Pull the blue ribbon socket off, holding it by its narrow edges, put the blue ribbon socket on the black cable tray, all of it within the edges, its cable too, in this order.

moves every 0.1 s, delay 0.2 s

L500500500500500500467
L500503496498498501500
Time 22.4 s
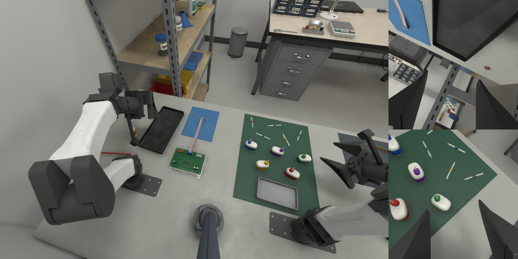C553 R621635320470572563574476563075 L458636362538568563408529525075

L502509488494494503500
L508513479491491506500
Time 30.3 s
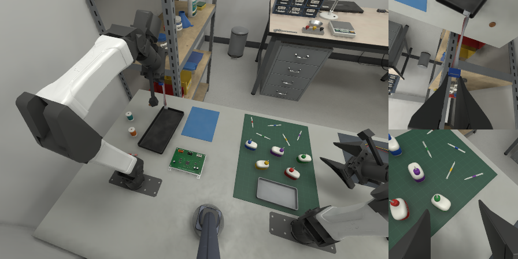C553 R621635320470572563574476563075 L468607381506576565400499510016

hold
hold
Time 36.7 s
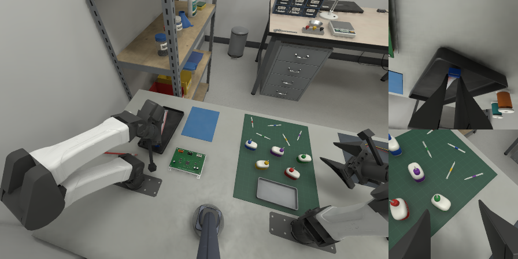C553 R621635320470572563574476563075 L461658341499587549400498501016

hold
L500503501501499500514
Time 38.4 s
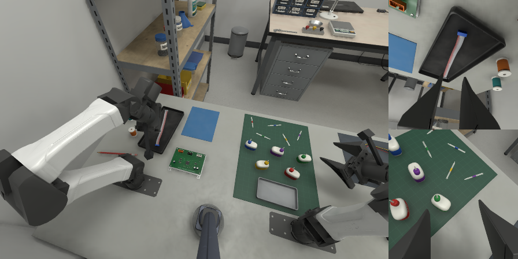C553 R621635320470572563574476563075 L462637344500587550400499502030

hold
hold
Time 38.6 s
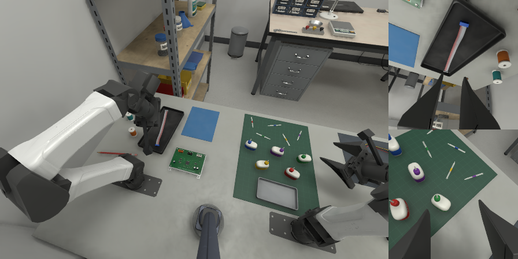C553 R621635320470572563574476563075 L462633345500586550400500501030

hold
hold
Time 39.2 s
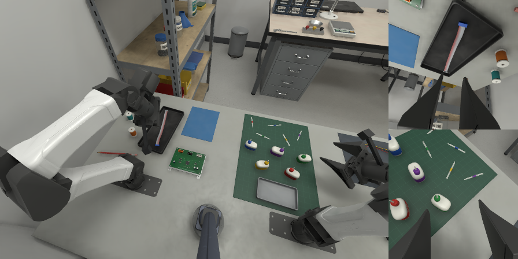C553 R621635320470572563574476563075 L462632345500587549400499502030

hold
hold
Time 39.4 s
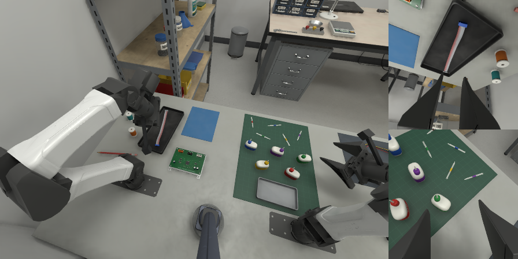C553 R621635320470572563574476563075 L462632345500587549400499502030

hold
hold
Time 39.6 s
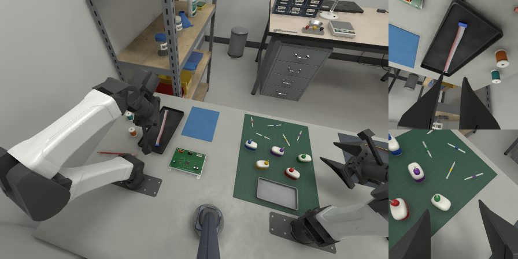C553 R621635320470572563574476563075 L462632345500587549400499502030

done
